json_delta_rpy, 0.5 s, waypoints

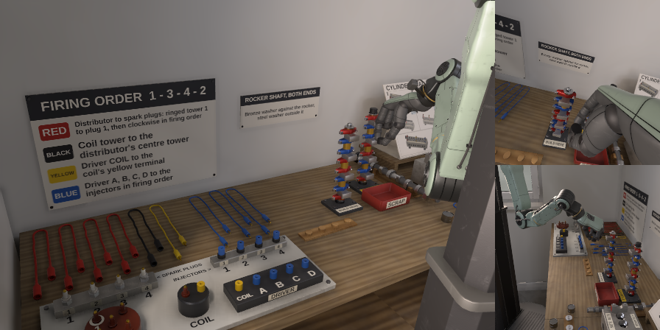R 564 -46 1078, -6 33 -94, 98 19 1, 9, tips 20 37 148, 21 77 149, 8 54 76, -13 51 67. Base. Camera -559 438 1501, 91 -6 -41, -6 -100 2

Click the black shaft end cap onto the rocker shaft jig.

{"arm": {"position": {"x": 65.9, "y": 62.1, "z": 50.0}, "rotation": {"roll": 0.5, "pitch": 0.3, "yaw": 11.1}, "grip": 0.00, "thumb": {"thumb_x": 0.8, "thumb_y": 9.4, "thumb_z": -2.8}, "index": {"index_x": 1.4, "index_y": -8.8, "index_z": -1.9}, "middle": {"middle_x": 0.0, "middle_y": -0.4, "middle_z": 0.2}, "ring": {"ring_x": 0.0, "ring_y": 0.0, "ring_z": -0.1}}, "base": {"forward": -0.2, "left": 0.0, "turn_left": 0.0}}
